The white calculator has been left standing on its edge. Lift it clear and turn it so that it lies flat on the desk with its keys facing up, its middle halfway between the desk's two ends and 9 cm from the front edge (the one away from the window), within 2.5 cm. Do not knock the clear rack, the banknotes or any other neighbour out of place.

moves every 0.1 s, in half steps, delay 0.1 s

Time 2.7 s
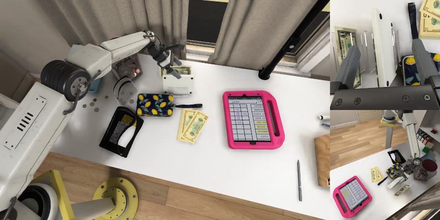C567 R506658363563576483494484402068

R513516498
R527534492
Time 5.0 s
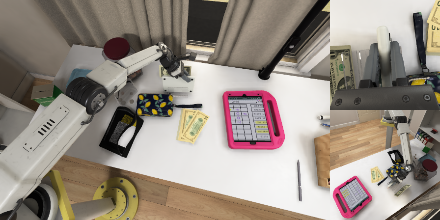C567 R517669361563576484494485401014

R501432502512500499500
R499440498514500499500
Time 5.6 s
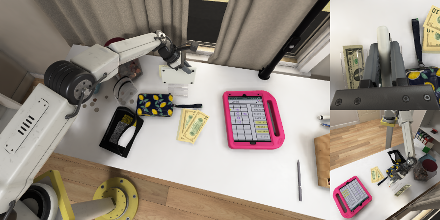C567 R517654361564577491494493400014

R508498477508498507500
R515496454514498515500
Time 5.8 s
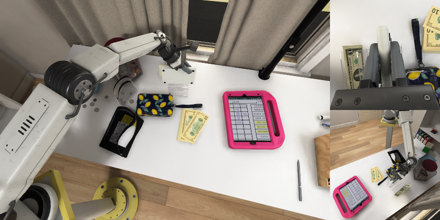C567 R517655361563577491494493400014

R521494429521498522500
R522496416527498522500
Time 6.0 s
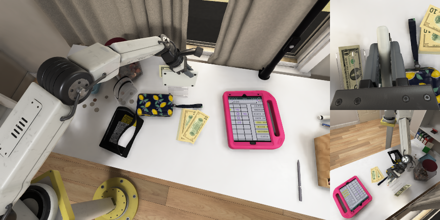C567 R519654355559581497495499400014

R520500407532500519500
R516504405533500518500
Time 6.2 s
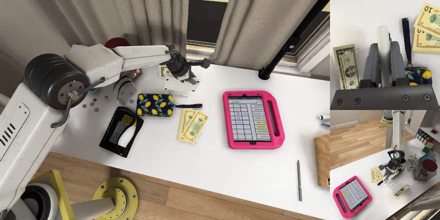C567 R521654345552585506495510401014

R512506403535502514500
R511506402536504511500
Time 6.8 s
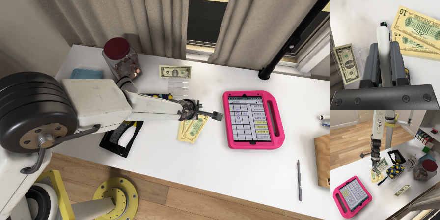C567 R524656314547580537490547412014

R497516402536514491500
R497518402533516488500
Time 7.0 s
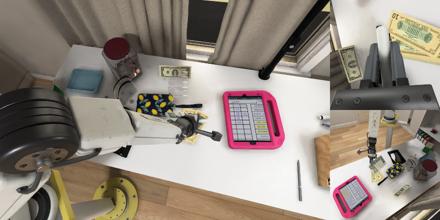C567 R523658304551573545488558419014

R492526403532516486500
R491532404529518486500
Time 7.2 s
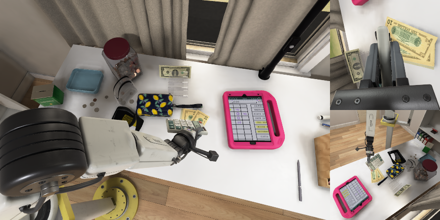C567 R523660294557565550486568428014

R487540407528520484500
R487548410525520484500
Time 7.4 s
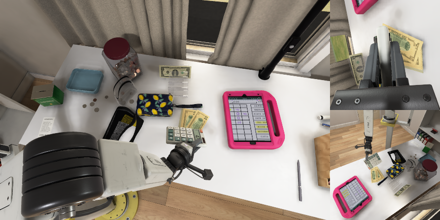C567 R521664284564557552485575436014

R487560422521518484500
R489566438518516487500
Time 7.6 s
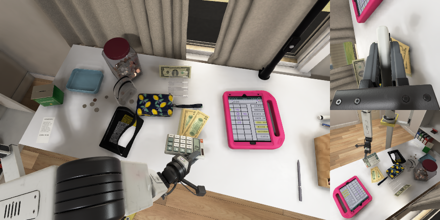C567 R520669274571548552486582444014

R491558462512510489500
R494546482507506492500
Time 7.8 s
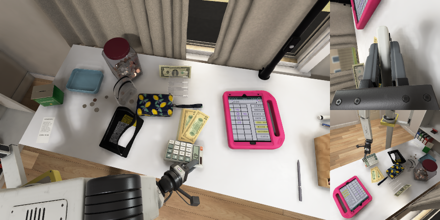C567 R519677268576542550487585449014

R498530494
R499518498502500499500
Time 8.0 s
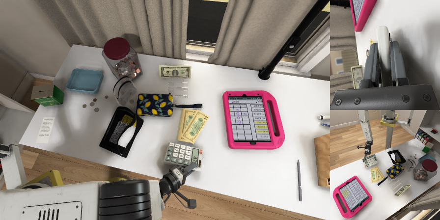C567 R518681267577539550488586451014

R500508500
hold
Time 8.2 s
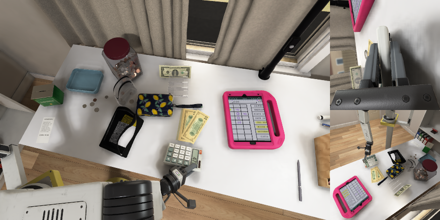C567 R518682267577538550489586451014

hold
R500500500500500500540
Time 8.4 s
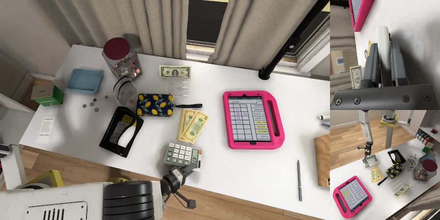C567 R518682267577538550489587451014

R500500500500500500540
R500500500500500500540
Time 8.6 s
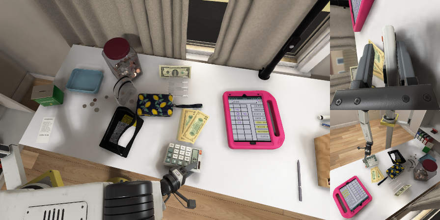C567 R518682267577538550489587451039

hold
hold
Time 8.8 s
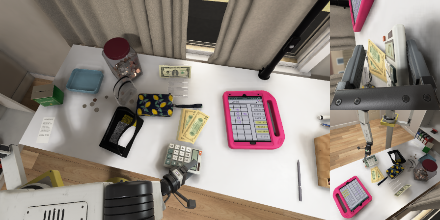C567 R518682267577538550489587451064

hold
R500500500
R499508496
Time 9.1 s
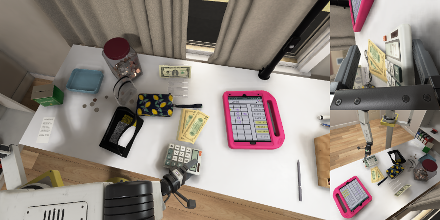C567 R518682267577538550489587451068

R498514491
R496512485
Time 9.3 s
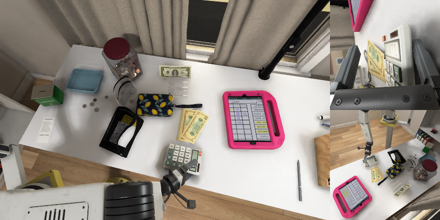C567 R518684266577538550489587451068

R497506482
R496502481
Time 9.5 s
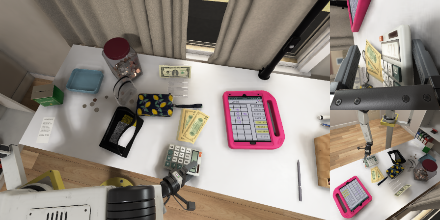C567 R518685265577538550489587451068

R496500481
R494496479
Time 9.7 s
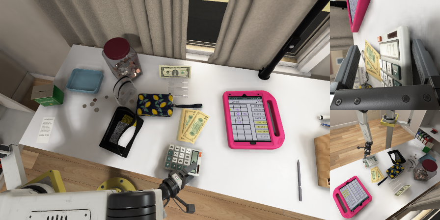C567 R517685263577538550489587451068

R493490480
R490478480494500502500
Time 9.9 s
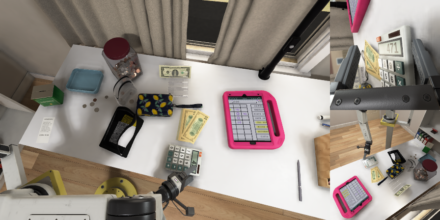C567 R516684261577538550489587451068

R486468481487500502500
R485462484482500503500
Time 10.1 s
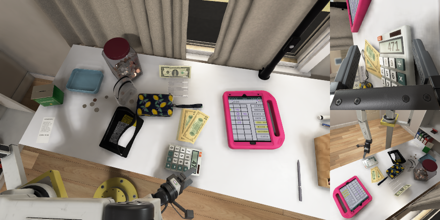C567 R515681259577540549488585449068

R485462486478500504500
R483454488474500505500
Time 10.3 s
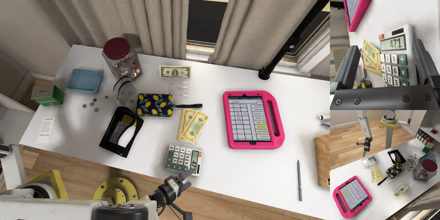C567 R514677257577545546487581443068

R479446488475500506500
R480442490481500504500
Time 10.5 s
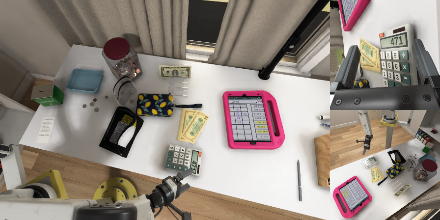C567 R512672256576550542486575435068

R484448492487500502500
R491470494
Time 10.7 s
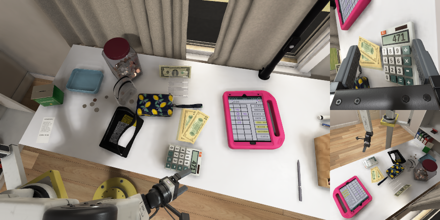C567 R510666255575554538484571431068

R496490498
hold
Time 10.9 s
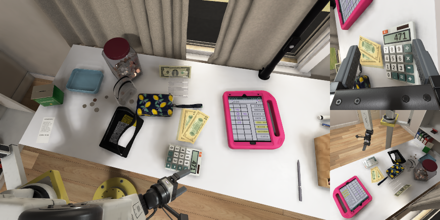C567 R509664254575555537484569430068

hold
hold
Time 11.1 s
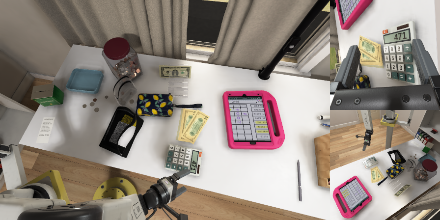C567 R509664254575555537484569430068

hold
hold
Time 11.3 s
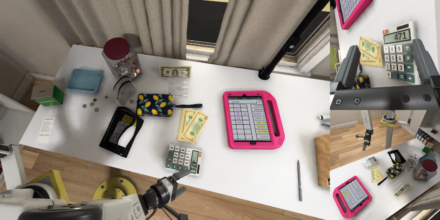C567 R509664254575555537484569430068

hold
hold
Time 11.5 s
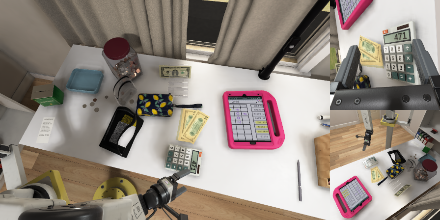C567 R509664254575555537484569430068

hold
hold
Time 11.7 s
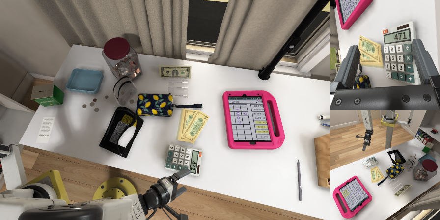C567 R509664254575555537484569430068

done
